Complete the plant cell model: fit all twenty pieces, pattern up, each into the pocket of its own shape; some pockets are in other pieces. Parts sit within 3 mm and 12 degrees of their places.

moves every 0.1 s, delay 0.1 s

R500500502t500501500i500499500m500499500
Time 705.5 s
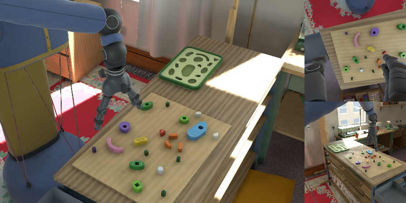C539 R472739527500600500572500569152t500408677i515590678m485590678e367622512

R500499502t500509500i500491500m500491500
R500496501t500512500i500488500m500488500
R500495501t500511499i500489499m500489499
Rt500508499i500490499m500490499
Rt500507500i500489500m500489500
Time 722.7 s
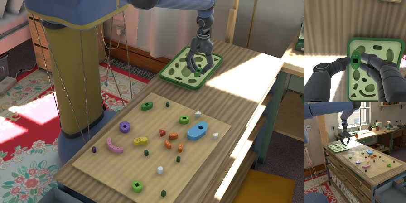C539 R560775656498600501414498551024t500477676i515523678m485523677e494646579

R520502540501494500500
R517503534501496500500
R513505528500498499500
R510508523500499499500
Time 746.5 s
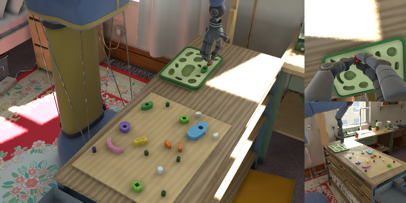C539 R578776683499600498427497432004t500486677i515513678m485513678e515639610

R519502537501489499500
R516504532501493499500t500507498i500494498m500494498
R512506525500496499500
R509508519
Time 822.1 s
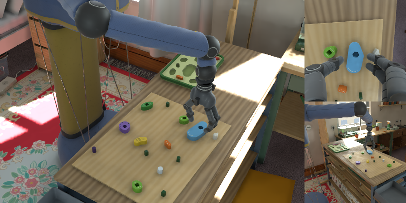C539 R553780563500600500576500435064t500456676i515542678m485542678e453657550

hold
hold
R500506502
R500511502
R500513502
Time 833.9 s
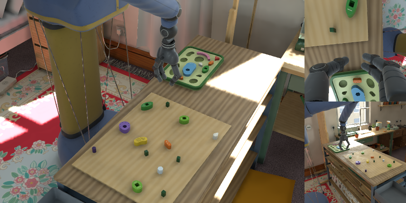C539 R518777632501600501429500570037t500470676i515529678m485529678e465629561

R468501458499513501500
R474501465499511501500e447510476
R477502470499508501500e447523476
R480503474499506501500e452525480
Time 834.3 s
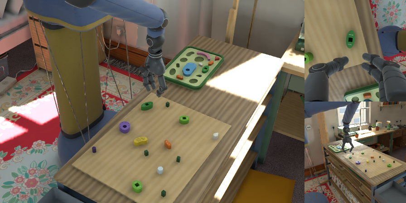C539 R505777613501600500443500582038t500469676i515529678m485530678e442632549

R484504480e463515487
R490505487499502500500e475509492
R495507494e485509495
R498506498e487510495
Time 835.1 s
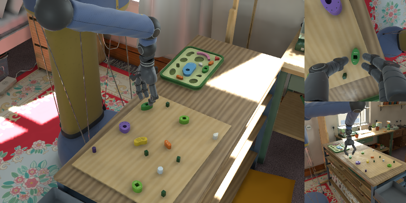C539 R497780602500600500449500586038t500469676i515529678m485530678e424646541

R500506501
R500511500500501501500
R500514500
R500513501
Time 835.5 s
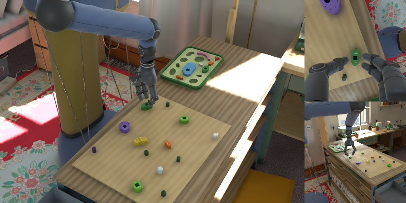C539 R497782602500600500449500586038t500469676i515529678m485530678e425647541

R500510501
R499506501
R499503501
hold
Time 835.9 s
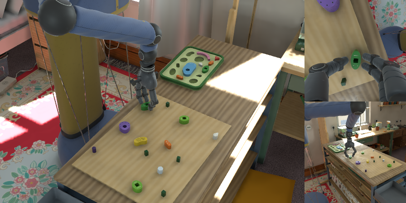C539 R497786602499600500449500586038t500469676i515529678m485530678e426650541

hold
hold
Rt500504500i500496500m500494499
hold
Rt500504500i500496500
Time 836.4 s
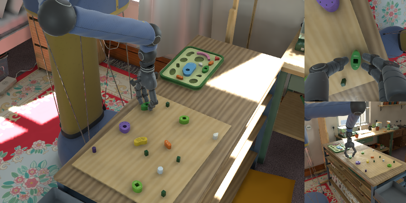C539 R497787602499600500449500586034t500471676i515528678m485527678e426650541

Rt500504500i500496500m500495500
Rt500504500i500496500
Rt500504500i500496500m500496500
Rt500499500i500496500m500501500
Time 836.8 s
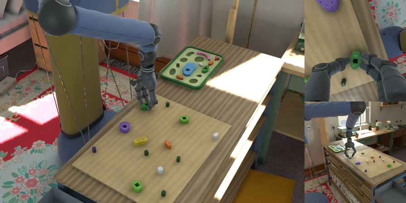C539 R497786602499600500449500586026t500475676i515523678m485523678e426650541

R500501502t500502499i500499499m500498499
Rt500506498i500497499m500495499
Rt500510497i500496498m500493498
Ri500495498
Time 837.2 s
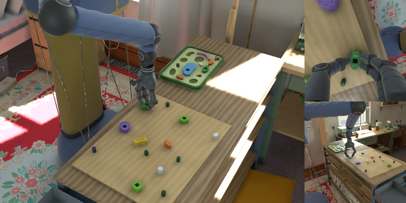C539 R497787602499600500449500586025t500475676i515523678m485522678e426650541

Ri500494498
Rm500493498
hold
R500500501
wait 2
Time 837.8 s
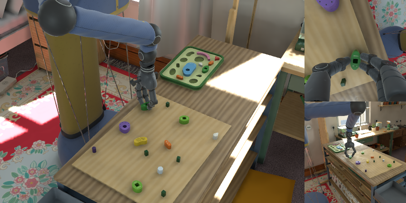C539 R497787602499600500449500586024t500476676i515522677m485522678e426650541

R500500501
hold
hold
R500492501
R501484503
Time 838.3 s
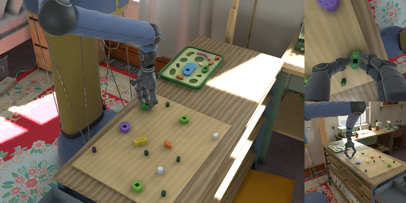C539 R497787602499600500449500586024t500476676i515522677m485522678e426650541

R504480509500498500500
R507481518500496500500e510482505
R513484530500491500500e523483508
R518490540500485500500e535487511
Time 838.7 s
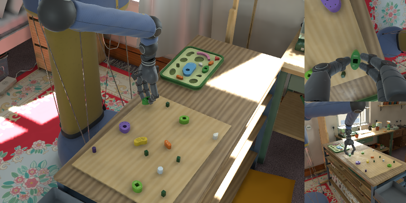C539 R499779605500600500447500585024t500476676i515522677m485522678e428645542

R522496548500481501500e547491515
R524499553500479501500e552494519
R525501558501478500500e556496525
R526500562501476500500e558495529
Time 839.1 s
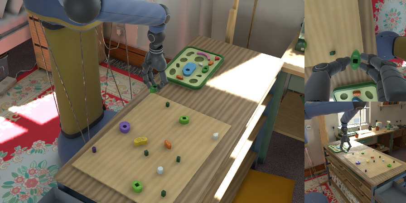C539 R507776624499600500427500568024t500476676i515522677m485522678e449643549

R525500559501477500500e554495530
R524501556501478500500e550497532
R522500550501480500500e543496531
R519501545501483500500
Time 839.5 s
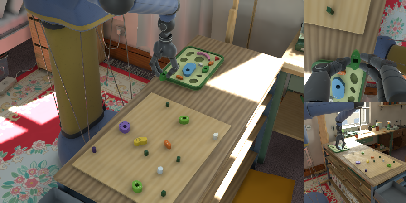C539 R518776649499600500408499540024t500476676i515522677m485522678e475643564

R517501539501486499500
R515503534500488499500
R512506528500492499500
R509508522500495500500
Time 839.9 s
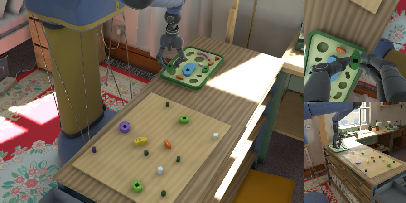C539 R525777666499600500402499518024t500476676i515522677m485522678e490644577

R505509513
R502510505e502500502
R500508502e499498499
hold
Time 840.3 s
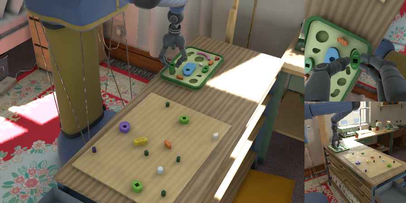C539 R527780672498600500401498514024t500476676i515522677m485522678e496647582

R500501502
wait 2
R500501501
R500503501
R501505502
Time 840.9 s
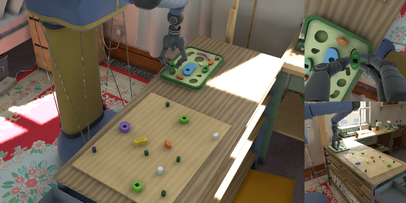C539 R527781672499600500401499514024t500476676i515522677m485522678e496647582

R502506502500500499500
R502506502
R501506501
R501506501
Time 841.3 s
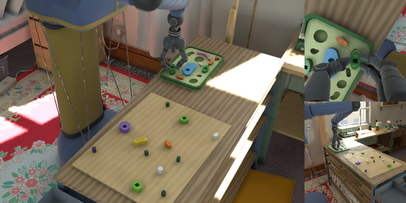C539 R528783672499600501401499514024t500476676i515522677m485522678e496649582

R501506501
R501506501
R500506501
R500505501
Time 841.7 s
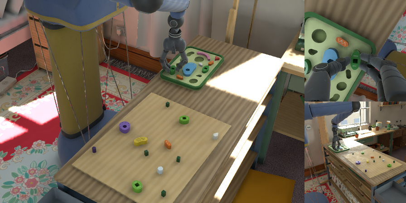C539 R529786672499600501401499514024t500476676i515522677m485522678e497651582

hold
hold
Rt500507498i500495499
Rt500503499i500498500m500497499
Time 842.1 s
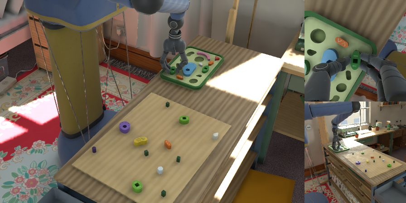C539 R529787672500600501401499514024t500476676i515522677m485522678e497652582

Rt500499500i500501500m500501500
Rt500498500i500502500m500502500
Rt500497500i500503500m500503500
Rt500496500i500504500m500504500
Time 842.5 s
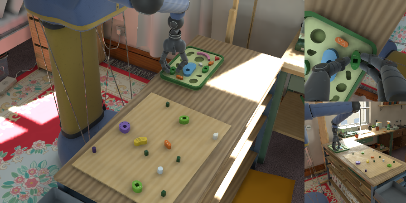C539 R529787672500600501401499514027t500474676i515524678m485524678e497652582

Rt500491500i500509500m500510500
Rt500488500i500511500m500512500
Ri500510500m500510500
Rm500509500
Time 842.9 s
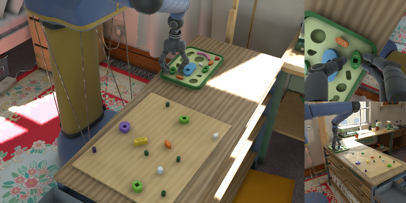C539 R529786672500600501401499514046t500464676i515534678m485531677e497652582

R499501502m500509501
Rm500510501
R499502502500500500500m500510501
R499501502m500511501
Rm500512502
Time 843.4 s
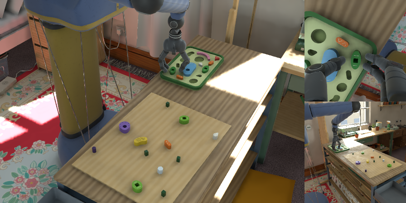C539 R529786672500600501401499514052t500461676i515538678m485533677e497652582

R499495502500500500500
R498487501m500512502
R495482494m500504501
R491480484500499500500m500495500e480475484
